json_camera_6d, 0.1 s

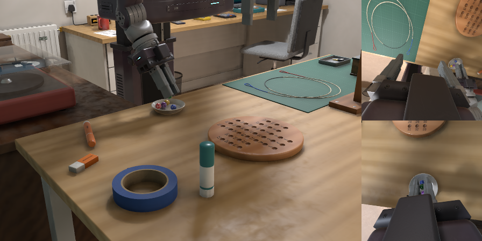R -27 -75 1035, 46 89 0, -61 32 -72, 15. L 210 -272 1056, 2 92 39, -74 27 -61, 94. Camera 383, -2 -92 -38
{"right": {"position": [-0.027, -0.075, 1.035], "rotation": [0.645, -0.329, -0.690, -0.612, 0.317, -0.724], "gripper": 0.015}, "left": {"position": [0.210, -0.272, 1.056], "rotation": [0.671, 0.276, -0.688, -0.742, 0.272, -0.613], "gripper": 0.094}}

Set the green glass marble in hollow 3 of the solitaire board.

{"right": {"position": [-0.025, -0.078, 1.032], "rotation": [0.645, -0.330, -0.689, -0.612, 0.316, -0.725], "gripper": 0.012}, "left": {"position": [0.210, -0.272, 1.056], "rotation": [0.671, 0.275, -0.689, -0.742, 0.271, -0.614], "gripper": 0.094}}
